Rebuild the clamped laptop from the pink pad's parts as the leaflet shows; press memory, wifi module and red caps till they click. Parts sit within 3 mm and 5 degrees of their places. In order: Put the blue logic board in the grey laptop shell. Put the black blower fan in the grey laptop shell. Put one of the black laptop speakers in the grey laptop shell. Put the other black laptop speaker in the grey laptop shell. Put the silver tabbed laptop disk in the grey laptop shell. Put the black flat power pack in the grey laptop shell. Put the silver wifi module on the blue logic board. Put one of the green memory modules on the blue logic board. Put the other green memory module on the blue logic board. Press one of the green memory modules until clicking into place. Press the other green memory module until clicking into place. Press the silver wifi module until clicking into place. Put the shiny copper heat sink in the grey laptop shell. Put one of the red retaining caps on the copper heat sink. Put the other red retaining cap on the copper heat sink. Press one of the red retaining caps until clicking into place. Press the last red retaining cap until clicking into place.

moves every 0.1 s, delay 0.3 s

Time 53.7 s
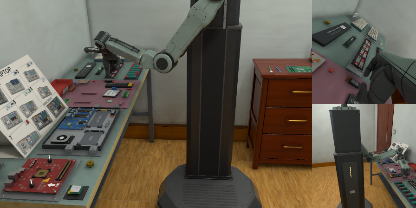C525 R432645672500600501518499598009t522536629i524577631m508552589r487548580e509609610

R495516501
R498512500
R499507500
R500506500
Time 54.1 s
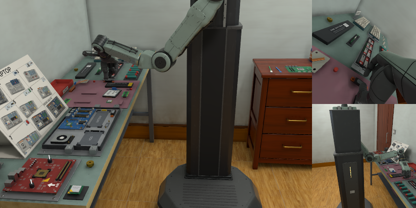C525 R429651673500600500518500598009t522536629i524577631m508552589r487548580e507608610

R500505500
hold
hold
hold
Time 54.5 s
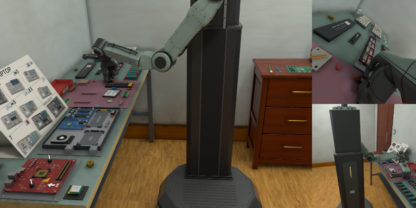C525 R429655673500600500518500598009t522536629i524577631m508552589r487548580e507608610

Rt500503500i500496500
Rt500505500i500494500
R500499500t500504500
Ri501494500
Rt500496500i500499500
Rt500499499i500498498r500500499
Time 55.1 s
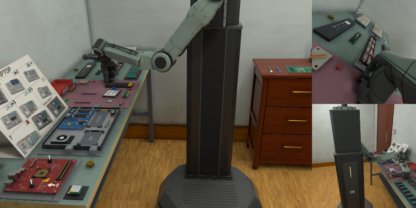C525 R429655673500600500518500598005t522538629i524573631m508552589r487548580e507608610

Rt501503497i501497497m500500496r500500496
Rt500505498i501495498
Rt500503499i500497499m500500496r500500496
Ri500496499m500500496r500500497
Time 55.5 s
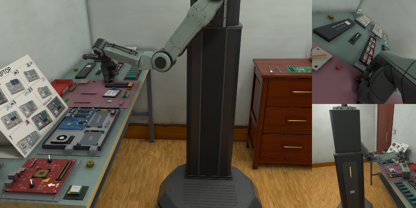C525 R429655673500600500518500598004t522538629i524570631m508552589r487548580e507608610

Rt500504499i501495498m500500496r500500497
Rm500500496r500500497
Rm500500496r500501497
Rm500500496r500501497
